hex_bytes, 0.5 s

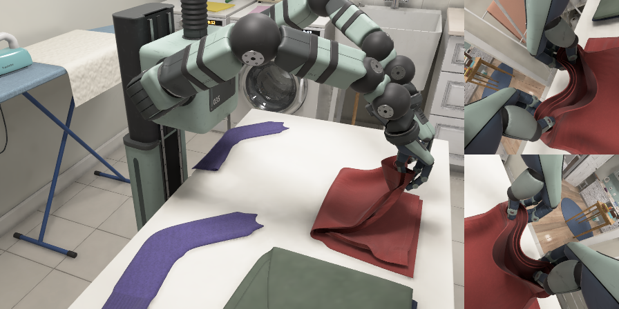R 369 516 762, -17 99 0, 99 17 -1, 0, tips 12 42 101, 19 50 106, 2 48 106, -11 42 103. L 412 514 862, -12 99 11, -71 -16 69, 0, tips 18 -36 103, 21 -50 106, 4 -49 105, -11 -43 102. Base. Camera 640, 0 51 86, 100 1 0

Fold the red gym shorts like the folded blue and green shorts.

7799B19949267FD7FEFFF80080080080080080080080080080080080077B65E9A46DB7EF7FDFFF800800800800800800800800800800800800800800800
